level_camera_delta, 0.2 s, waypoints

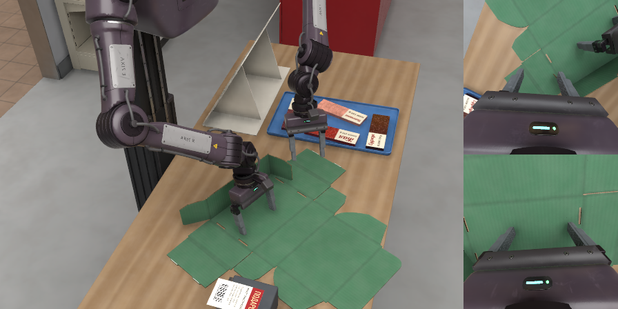R 13 1151 1039, 19 97 -18, -70 0 -71, 110. L 163 1050 1182, 7 94 -33, -99 4 -9, 70. Base. Camera 1168, -3 66 75, 100 5 0

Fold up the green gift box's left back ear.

R499506500500499500500 L524520481499469504500 B500500500
